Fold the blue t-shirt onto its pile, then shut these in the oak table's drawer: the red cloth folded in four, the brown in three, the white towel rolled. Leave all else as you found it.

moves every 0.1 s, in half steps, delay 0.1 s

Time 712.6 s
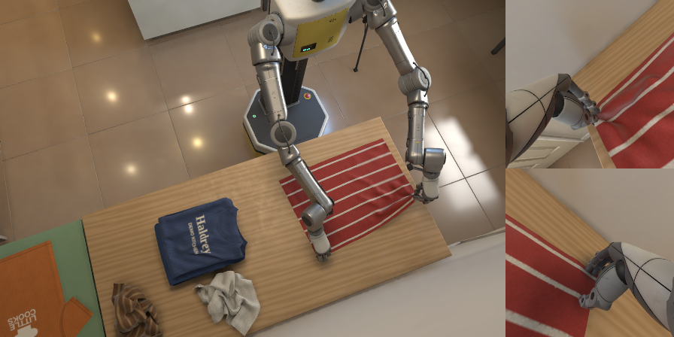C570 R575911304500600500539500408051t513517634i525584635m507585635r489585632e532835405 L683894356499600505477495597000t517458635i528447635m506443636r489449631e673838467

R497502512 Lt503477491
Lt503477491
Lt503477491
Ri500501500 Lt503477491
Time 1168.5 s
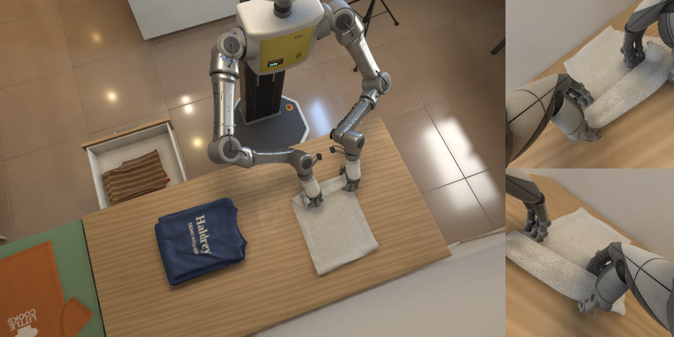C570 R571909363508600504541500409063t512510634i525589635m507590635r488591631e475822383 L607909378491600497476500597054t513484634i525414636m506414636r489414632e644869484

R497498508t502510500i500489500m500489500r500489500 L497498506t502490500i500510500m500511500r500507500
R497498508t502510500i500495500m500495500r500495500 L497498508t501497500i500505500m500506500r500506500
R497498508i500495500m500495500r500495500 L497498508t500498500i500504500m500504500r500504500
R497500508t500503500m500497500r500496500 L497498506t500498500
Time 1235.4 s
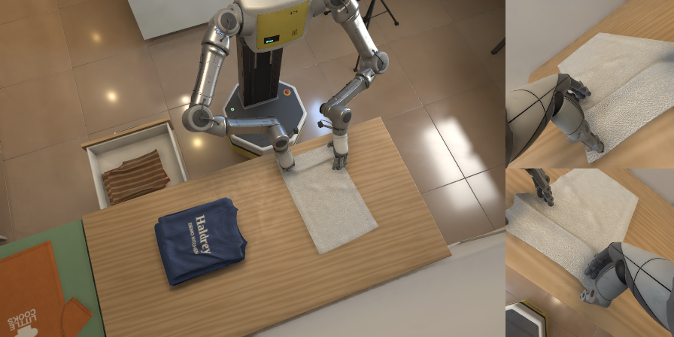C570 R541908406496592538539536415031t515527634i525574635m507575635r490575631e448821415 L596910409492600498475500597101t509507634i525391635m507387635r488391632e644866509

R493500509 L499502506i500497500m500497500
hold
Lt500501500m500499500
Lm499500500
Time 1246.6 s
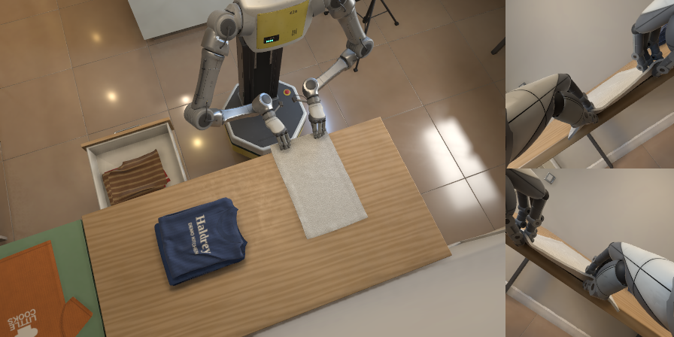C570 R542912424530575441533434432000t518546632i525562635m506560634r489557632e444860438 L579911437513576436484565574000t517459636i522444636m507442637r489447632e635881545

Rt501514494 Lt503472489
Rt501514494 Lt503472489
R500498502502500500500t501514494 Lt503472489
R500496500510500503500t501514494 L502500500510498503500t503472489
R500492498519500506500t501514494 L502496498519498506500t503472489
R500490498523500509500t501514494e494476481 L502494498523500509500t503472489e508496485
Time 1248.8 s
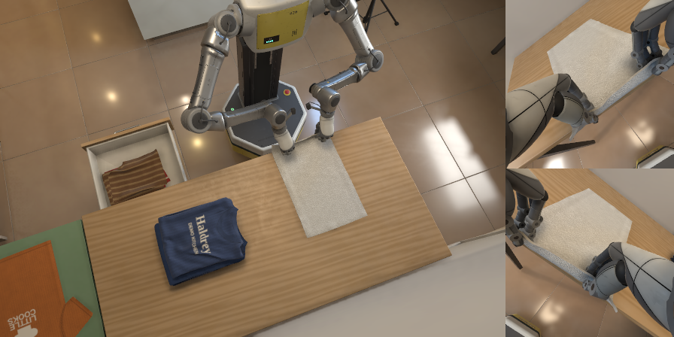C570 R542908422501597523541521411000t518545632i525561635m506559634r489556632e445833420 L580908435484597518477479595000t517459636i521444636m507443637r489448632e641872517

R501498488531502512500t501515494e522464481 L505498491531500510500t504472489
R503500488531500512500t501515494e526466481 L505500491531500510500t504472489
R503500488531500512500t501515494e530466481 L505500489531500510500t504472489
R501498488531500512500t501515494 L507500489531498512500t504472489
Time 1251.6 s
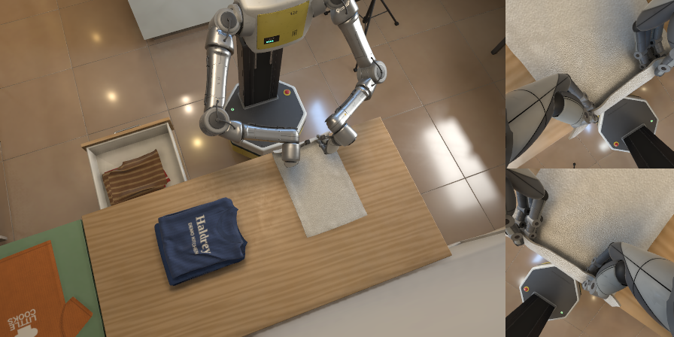C570 R544908417482561577529578445000t518545633i525560635m506557635r489553632e465821411 L582908430466561572488421561000t517459636i524445636m507443637r489448632e637859490

R500496498483500494500t501510496i499494497m501499498r500504500 L502496496483500494500t502483494i499506498m499503497r500496500
R500494500473500491500t499499500i500500499m501503500r500508500 L502496500473500491500t500496497i500495500m500497498r500492500
R500494502469500490500t499494501i500502500m501505500 L500494502469500490500t500503499i499491501m500494499r500492500
R498494502469500488500t499493501i500502500m500504500r500506500e473494503 L500494502467500490500t500503499i499491500m500494500r500492500
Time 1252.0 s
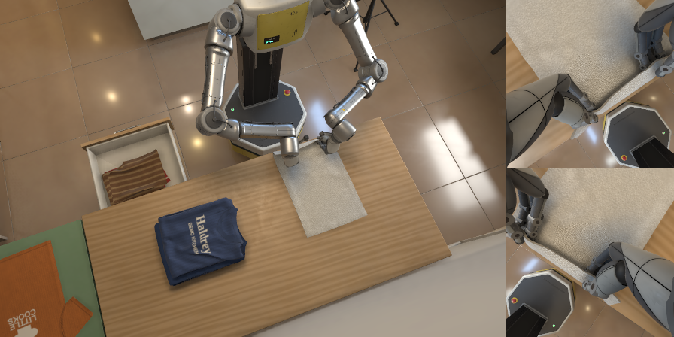C570 R544908416485572567532568434000t518544633i525561635m507560635r489559631e461820411 L583908428469572562484432571000t517459635i525444636m506442635r489443632e639859492

R500496504469500488500t499493501m500504500 L500496502469500488500t500503499i500489499
R500496502469500488500i500502500m500503500r500504500 L498496502471500490500t500500499i501494499m500501500r500499500
R500498502473500489500 L498498502475500493500t500502500i500498499m500498500r500497500
R500498502477500491500r500502500 L500498500477500491500
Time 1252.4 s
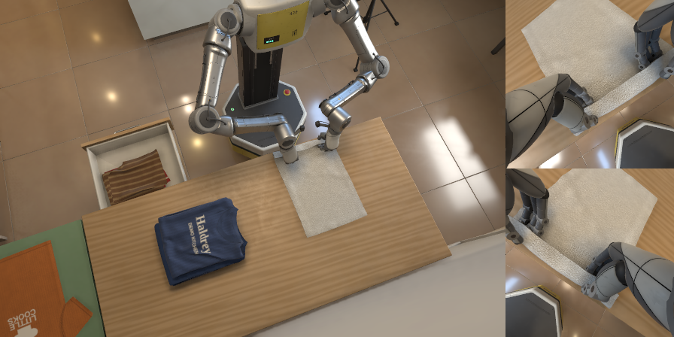C570 R545907415492587548537548420011t516537634i525563635m507564635r489564631e455820413 L583907427475587543479452585009t517461634i525434636m506438635r489438632e642862499

R500498502479500493500 L500498500477500491500m500498500
R500498500479500491500 L500498502477500493500
R500500502479500491500 L500498502479500493500
R500498502479500491500t500497500i500503500m500503500r500503500 L500500502479500493500t500503500i500498500m500497500r500497500
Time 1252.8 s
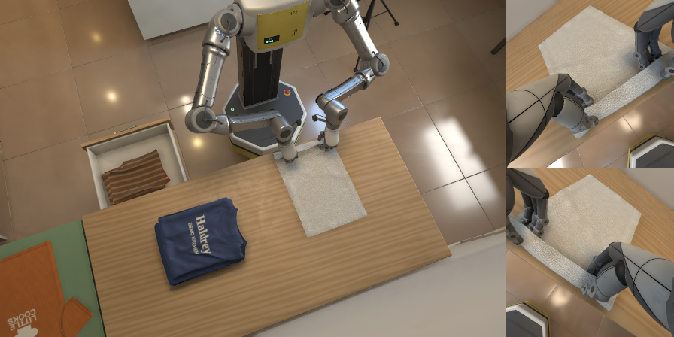C570 R545907414497594533540532414012t516536634i525564635m507565635r489565631e451824415 L584907426481594528477468592011t516463634i524435635m506436635r489435632e643864504

R500500500481500494500i500504500 L500500500481500494500t499504500i500497500m500496500
R502500498483500494500r500503500e497514506 L502500500485500494500m500497500r500497500
R502502500485500494500 L502500498485500494500
R500500500485500494500 L500500498483500494500
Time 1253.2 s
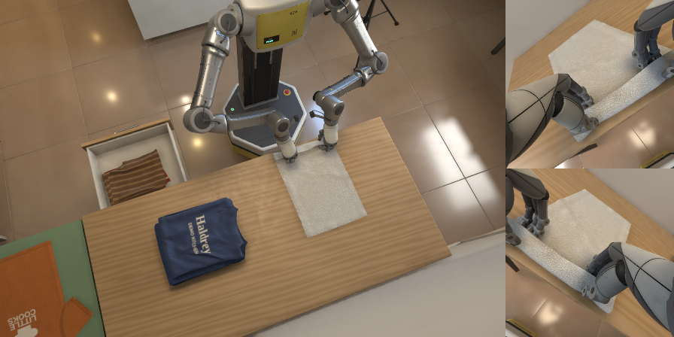C570 R545908413502598519541517410018t516534634i525568635m507567635r488568631e448828417 L584907425486598514476482595018t516466634i524433635m506432635r489432632e643866509

R500500500485500494500 L500500500483500494500
R500500500485500494500t500497500i500502500m500503500r500503500 L500500500485500494500t500502500i500497500m500497500r500498500
R500500500483500494500t499496500i500504500m500504500r500504500 L500500500484500496500t499504500i500496500m500496500r500496500e501506512
R500502500483500494500 L500502500484500496500m500496500
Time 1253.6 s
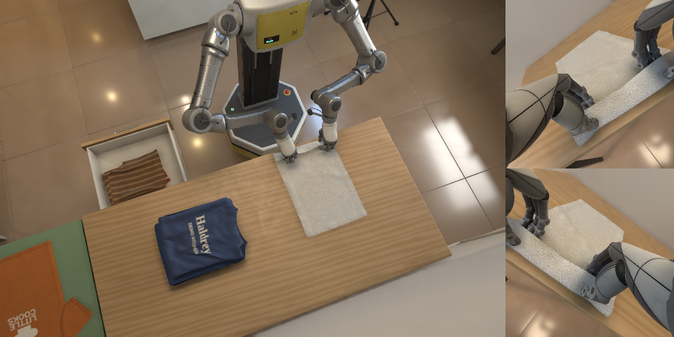C570 R546908412506600508541504409020t516532634i525569635m507569635r488570631e447832419 L584908424490600502475496597020t516468634i524431635m506431635r489431632e643869513

R502502500485500494500 L500502500483500494500
R502500500485500494500 L500500498483500494500
R500500500485500494500 L500502500485500494500
R500502500487500494500e501512506 L500502500486500496500
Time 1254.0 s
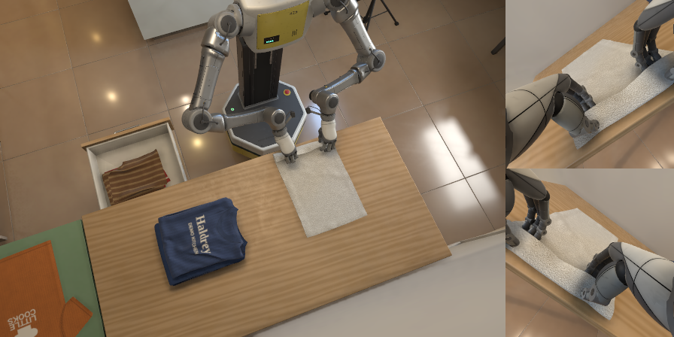C570 R546908411511599495541491409026t515530634i525572635m507572635r488572632e446837421 L585908423495599490476509597026t515471634i524429635m506428635r488428632e642871516

hold
hold
hold
hold
Lt500499500
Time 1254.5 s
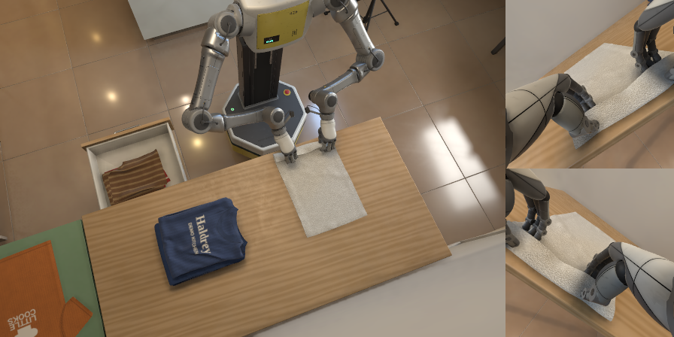C570 R546909411513599491541487410026t515529634i525572635m507572635r488572632e445838422 L585908423496599485476513596026t515471634i524429635m506428635r488428632e642872519

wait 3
R500498498t500498500i500502500m500503500r500502500 L502500500t500502500i500497500m500498500r500498500
R500498496502500502500t499494500i500506500m500506500r500506500 L502500498502500500500t499506499i500494500m500494500r500494500
R500498496504500502500t499491500i500509500m500509500r500509500 L502500496504500500500t498510499i500492500m500492500r500492500
R502498496 L500500496t498510499m500494500
R502498496504500500500 L500498496502500500500t499508500
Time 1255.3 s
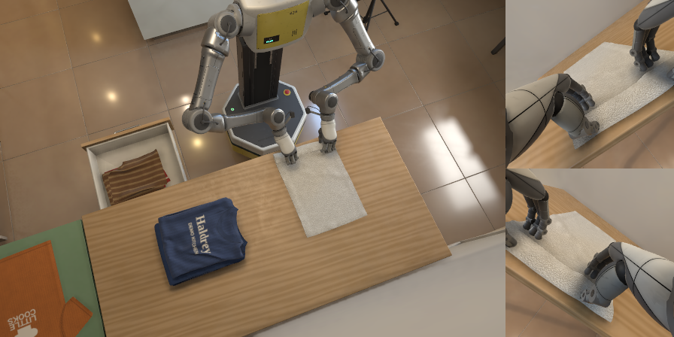C570 R546909410512599493541488410036t514525634i525577635m507577635r488578632e446838422 L585909422495599487476512596035t514475634i524423635m507423635r488422632e642871518

R500498498 L500498496504500502500t499505500
R500498498502500502500 L502498498504500502500
R502498496506500503500t500499500m500501500r500501500 L502498498504500500500t500503501i500499500m500499500r500499500
R503498492515500506500t500498500i500501500 L503498494514500504500t500502501
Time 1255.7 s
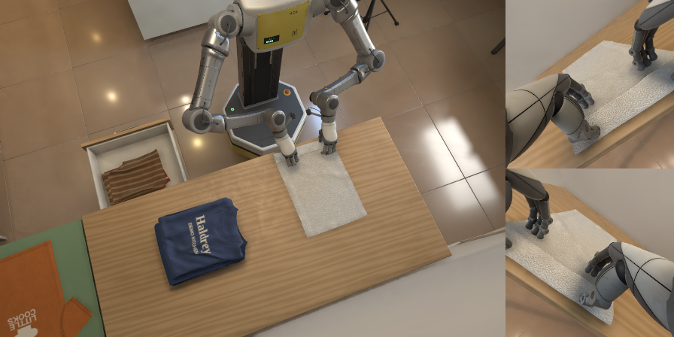C570 R547908409511599495541491409044t514521634i525581635m507581635r488582632e446837421 L585909421494599489476509597045t513482633i524420635m507420635r488419632e642871516

R501496490523500509500m500501500r500501500 L503498492525500509500t500500501e507476461
R503496490527500509500t500499500 L503496492529500511500e507470455
R503496492527500509500 L503494494529500510500t500498500i500501500r500501500
R503494494529500510500 L503494494529500510500t501493499i500504499m500502499r500504500
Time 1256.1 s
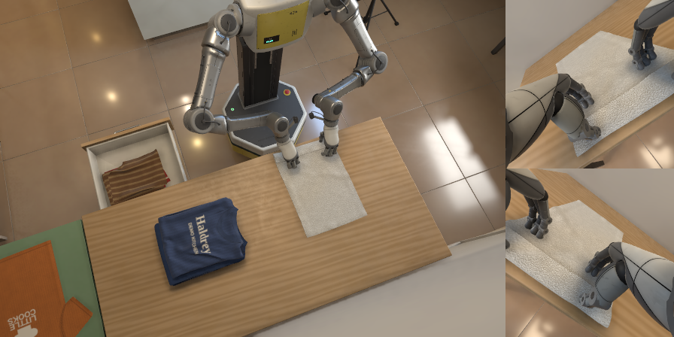C570 R547909407505599511541507409047t513519634i525582635m507582635r488583632e449831418 L586909420489599505475492597047t513483634i525419636m507419635r488419632e643867510

R503494492527500509500t500502500i500498500m500498500r500498500 L503496494529500510500t501488498i500507499m500504499r500507500
R503496492519500506500t501506500i500495500m500495500r500495500 L503496494521500507500t501482497i500510498m500506499
R503498494509500505500r500495500 L502498496510500503500t500501501i500499501m500500501r500501500
R502498496506500503500t501505500i500495500m500496500r500495500 L502498496506500503500t499503501i500499501m500501501r500502500
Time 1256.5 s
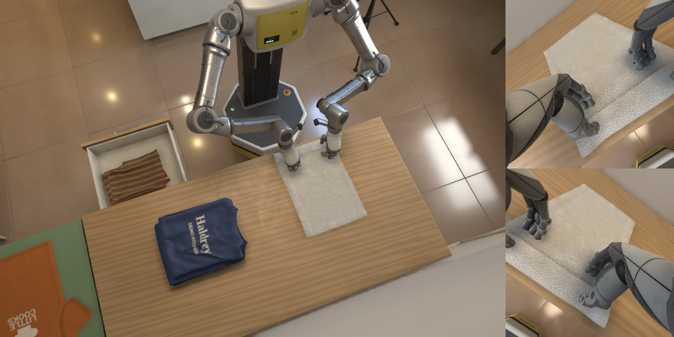C570 R548908406499596529540527413043t514521634i525580635m507580635r488581632e452824414 L586908419482595525477471593031t515472633i525426634m507423634r488424632e643862502

R502498496506500503500t501504500i500495500m500496500r500495500 L500500498506500503500t499503502i500500501m500503501
R501500494506502503500t500501500i499500500m499500500r500495500 L500500496506500501500t500497500i500502500m500500501r500504500
R501500492506500503500t500506499i499497500m500498500r500495500 L503500494506500501500t501488498i500506499m500502500r500504500
R503500494506500503500t500501500i500499500r500499500 L502502496506500503500t500499500i500501500r500500499
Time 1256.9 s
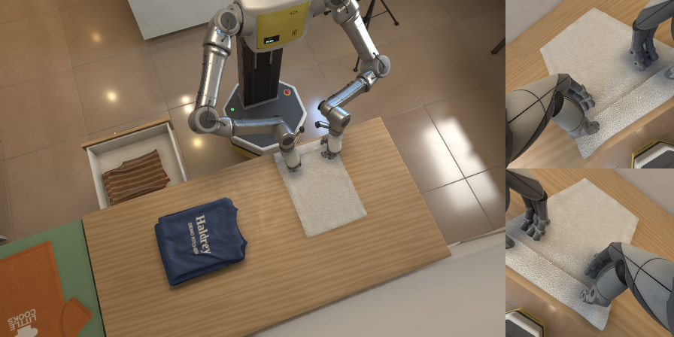C570 R548908405497594534539532414032t515526634i525574635m507575635r488574632e455822413 L586908418481594529477467592030t515473634i525427635m507426635r488427632e643861500

R502500496504500500500t500502500i500499500m500500501r500499500e511492495 L500502498t500496499i500502500r500502500
R500502500494500497500t500508498i500496499m500498500r500497500e500502500 L500502500492500497500t499503501i500499501r500499500
R498502504481500494500t500502500i500498500m500499501r500499500e489516507 L500504504481500494500t500501500r500501500
R497502508475500493500t500504499i500497500m500499500r500498500 L497504508475500491500t500495499i500503499m500500501r500503500
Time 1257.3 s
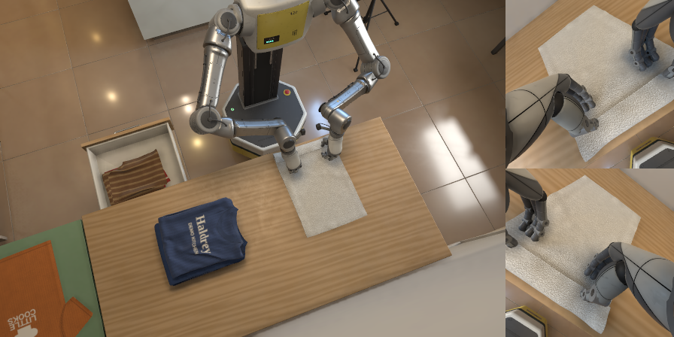C570 R549908404497594535539533414027t515530634i525573635m507573635r488571632e455821413 L587908417481594529477467592023t516468633i524429635m507429634r489429631e642861499

R497504508475500491500t500509498i500495499m500498500r500498500 L497504508475500491500t500501500i501500500m500497501r500499500
R497506508475500491500t500499500i500501500m499500500r500501500 L497506508475500491500i500499500m500500501
R497504508477500491500t499493501i500504500m500503500r500505500 L499506508475500493500t499506501i500496501m500497502r500495500
R497502508485500494500m500504501r500505500 L499504508484500496500i500495501
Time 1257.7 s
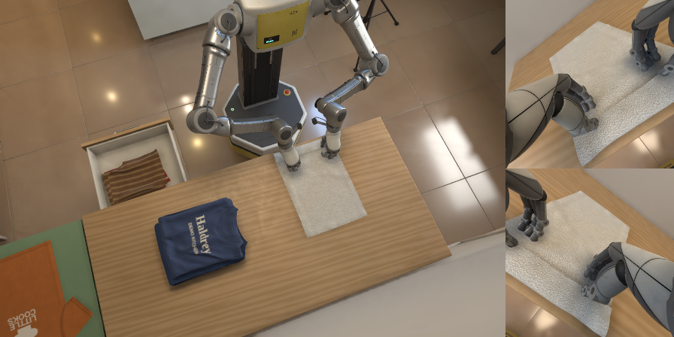C570 R548909404503599517541514410016t517537632i525568634m507571635r488569632e451827416 L587909418487599511476486596022t516468633i525430635m507429634r488430631e643865506

R497502506492500497500i500503501 L497502508494500497500t499505501m500495502
R497502506t499494501i500503501m500505501r500503500 L497502508t499507501i500493500m500493501r500497500
R497502508r500502500 L499504508498500500500t499505501i500496500m500495501r500499500
R497500508t499491501i500504500m500508501r500504500 L499504508t499508500i500494500m500492501r500497500
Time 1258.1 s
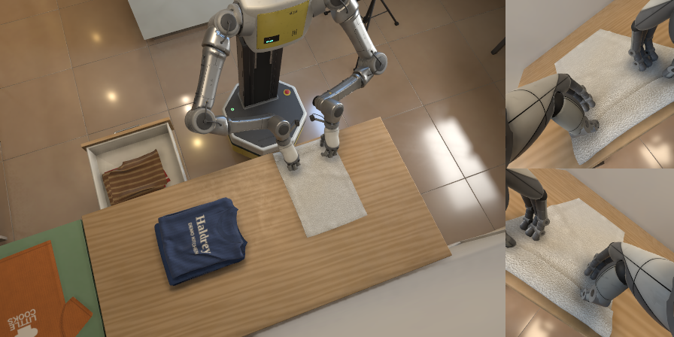C570 R548910405506599509541506409029t515529634i525574636m506574635r488575632e450831417 L586909418490599504476493597028t515471634i525426636m506427635r488426631e642867509

R497500508498500500500t499495501i500501500m500504501r500501500 L499502508498500500500t499506500i500497500m500494501r500499500
R497502508t499492500i500504500m500507501r500503500 L499502508t498510500i500494500m500491501r500496500
R499502508t499495500i500501500m500504501r500501500 L499502508t499507500i501496500m500493501r500498500
R499500508t499492499i500504499m500507500r500504500 L497502508t498510500i501494500m500490501r500495500
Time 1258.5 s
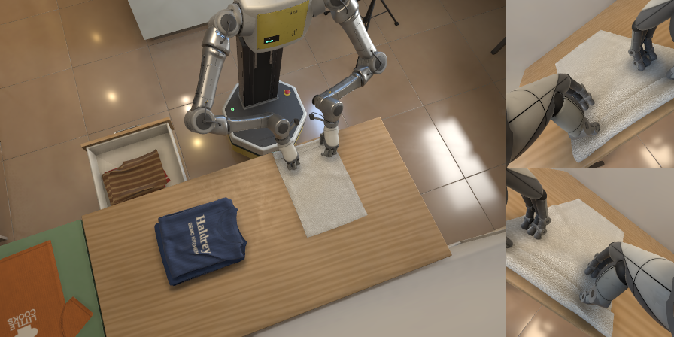C570 R548910406506599508541505409038t514523635i525577636m506578635r488578632e449831418 L586910419490599503476495597038t514476634i525421635m506423635r488423631e643868510

R497500508498500498500t499495500i500501500m500505501r500501500 L497502508r500497500
R497502506t499493500i500504500m500508500r500504500 L499502508498500500500t498510500i500493500m500488501r500494500e504498500
R497500506i500503500r500503500 L499502508r500497500
R497500508t499491499i500506500m500510500r500507500 L499504506t499509499i500492499m500487500r500494500
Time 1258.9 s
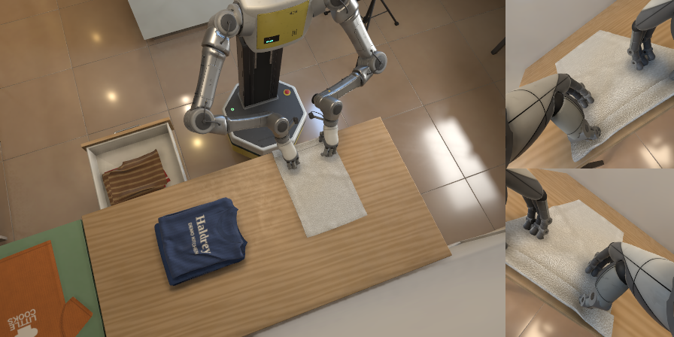C570 R547910407507599507541504409047t513518634i525580636m506583635r488581632e448832418 L586910421490599502475495597052t513484634i525415635m506417635r488418631e643868511

R497502506t499491499i500505500m500509500 L499504506
Ri500504500 Lt499506500
R500500502 Lt500496501i499503501m500500501r500502500
R500500502t500500501i500499500 L500502502t501485500i499509501m500505501r500505500
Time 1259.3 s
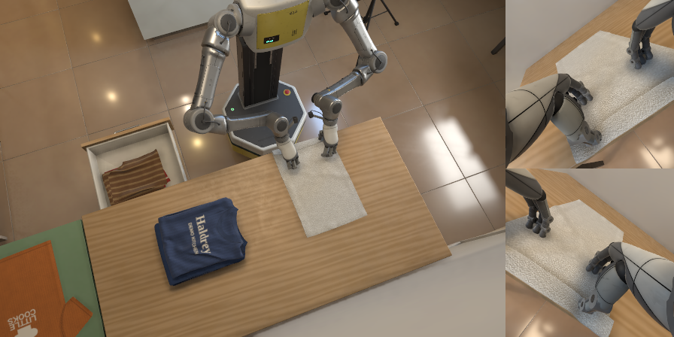C570 R547910408507599507541504409062t512510633i525586635m506590635r488587632e448833419 L585910422490599502475496597066t512491633i525408634m506409634r488412631e643868512

Rt500509501i500495500m500499501r500496500 Lt502476498i499514500m500508500
Rt501517499i500491499m500496500 Lt502477497i499513499m500508500
Rt501521498i499489499m500494500r500496500 Lt500487498i500509499m500508500r500504500
Rt501515498m500493500r500495500 Lt499497500m500507500r500507500
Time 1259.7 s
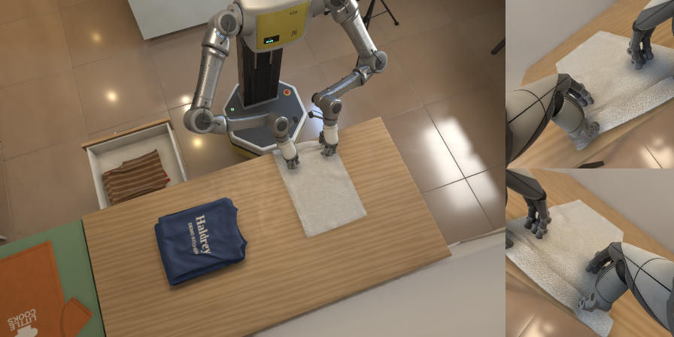C570 R547910408507599507541504409053t513517634i525582635m506589635r488585632e448833419 L585910421490599501475496597037t515471632i524421635m506415634r488417631e643868512

Rt500506500i500495500m500494500r500494500 Lt498503501m500506500r500508500
Rt499500500m500495500r500492500 Lt499504501r500507500
Rt499497501m500496500r500493500 Lt499504501
Rm500496500r500495500 Lt499504501i500500501r500503500
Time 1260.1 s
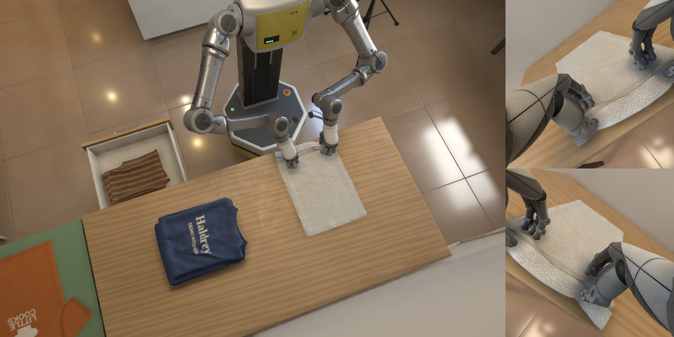C570 R547910408507599507541504409032t515530633i524574635m506582635r488578632e448833419 L585910421490599502475496597029t516469632i524425634m507422634r488425631e643868512

Rt499497501 Lt499504501i500499501m500501501
Rr500498500
Rt499497500r500498500 Lr500501500
Lm500502500r500501500
hold
R500498502494500499500i500501501r500501500 L500500504494500497500t499502500m500501500
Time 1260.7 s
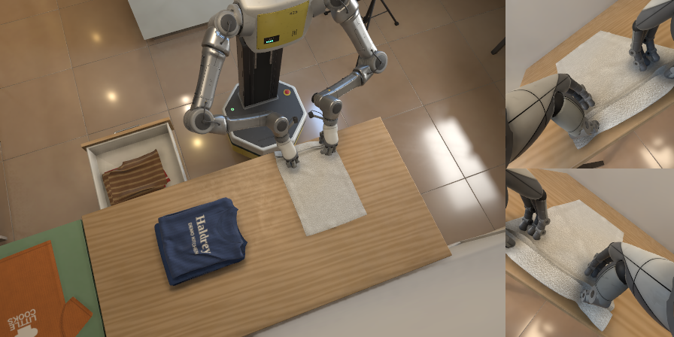C570 R547910408507599508541504409034t515526633i524573635m506579635r488572632e448833419 L585910421490599502475496597032t515472633i524425635m507423635r489428631e643868512

R500494504485500494500t499497501i500503501m500500501r500504500 L499498506485500494500t499504500i501498500m500499500r500496500
R499492506477500491500t499496501i500505501r500508500e492522513 L497494506479500491500t499506500i501496500m500497500r500492500
R497492506475500491500i500505500m500501501r500508500e494522513 L497492506475500491500t499506501i500496500m500496500r500491500
R499492506475500491500t499497500m500501500 L497492506475500493500t499505501
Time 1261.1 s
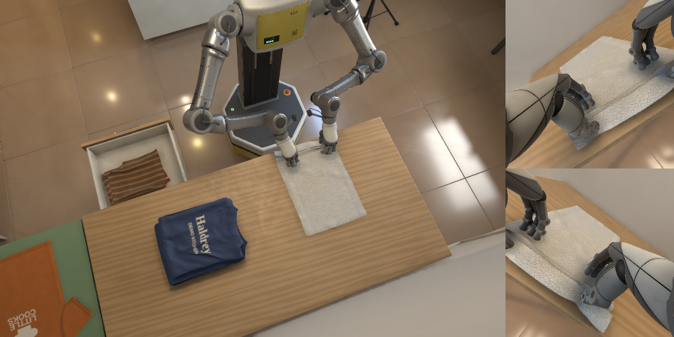C570 R547908408511599495541491409039t514523634i524577636m506579636r488577632e446837421 L585909421495599490476508597037t514476633i525422635m507422635r488423631e642871517

R499492506475500491500 L499494506475500493500t499504501
R497496508481500494500t500497500i500502500r500501500 L497494508479500493500t499504500i500499500m500499500
R497498508488500497500 L495496509487500494500
R497498510494500497500 L497500512
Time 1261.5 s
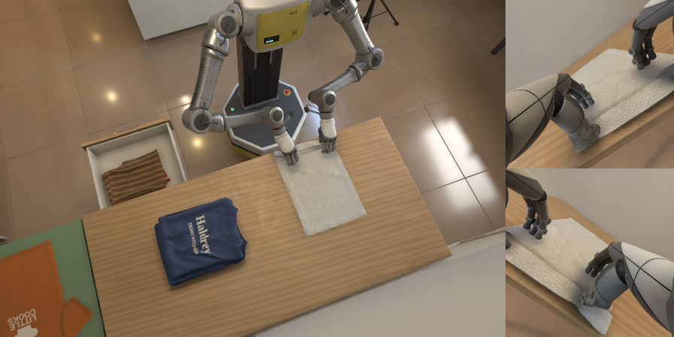C570 R547907408516597481540476412043t514521634i524580636m506580636r488581632e445841424 L585907422499597475476524594043t514479634i525420635m507420635r488419631e641873522

R497498510496500498500 L497500512496500500500
R497498512496500498500 L497498512494500499500
R497498512494500497500 L495498511
R497498512 L495498511496500500500t500501501
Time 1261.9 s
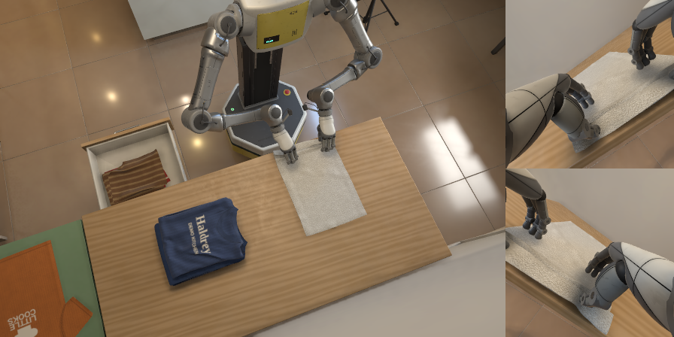C570 R546907410517596477540472413044t514520634i524581636m506580636r488581632e444843425 L585907424501596471476528593044t514480634i525419635m507419635r488419631e641874524

R497498512496500500500 L497498512496500498500
R499496510t500501500i500499500m500499500r500497500e504500498 L497496510t500497500i500503500m500502500r500502500
R499490508500500500500t500506499i500497499m500498499r500494500e503492494 L497490508500500500500t500495499m500501500r500505500e507494495
R499486506504500500500t500502500i500498500m500498500r500498500 L500486504502500502500t500498499i500501500r500501500
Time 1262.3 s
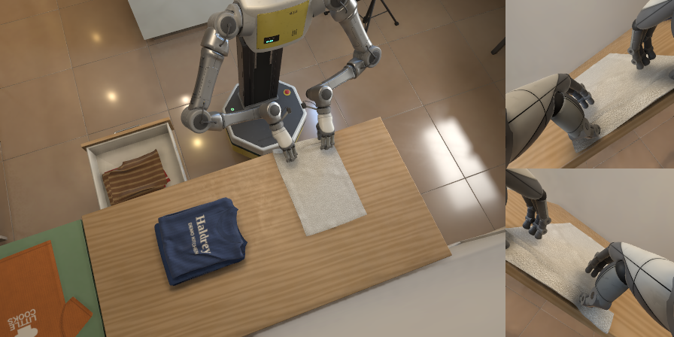C570 R546907412518595475540469413044t514520634i524581636m506580636r488580632e444844426 L584907426502595469477530592043t514479634i525420635m507420635r488419631e640875526

R500484504t500503500i500498500m500499500r500499500 L500486502504500502500t500497500i500501500r500502500
R498484502504500502500t500508499i500495500m500497500r500497500 L500484504504500500500t500492499i500504499m500502500r500503500
R498486504504500502500t500501500i500499500m500499500r500500499 L499484506504500500500t500501500i500501500m500499500r500501500
R497488508t500499500i500501500r500501500 L497488508i500499500m500499500r500499500
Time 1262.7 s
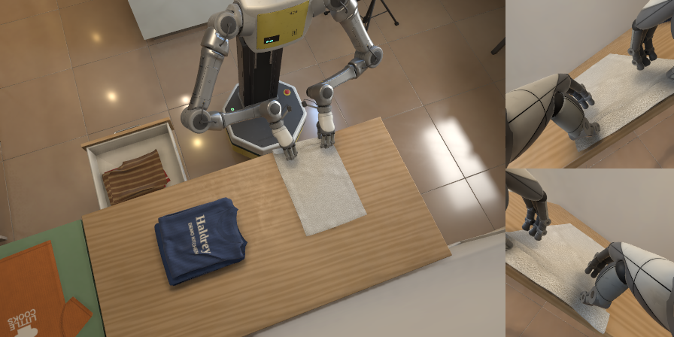C570 R546904413517596477540472413036t514525634i524577635m506578635r488577632e443842425 L584904426501596472477528593036t514474634i525423635m507421635r489423631e642874525

R496492516t499495501m500502500r500504500 L494494515500500500500r500497500
R493496521498500500500t499496500i500502500m500502500r500503500 L493496521496500500500i500498500r500497500
R491498523496500498500i500502500m500502500r500503500 L493498523t500502500i500498500
R491500523496500498500t500498500e499508506 L491498523496500498500
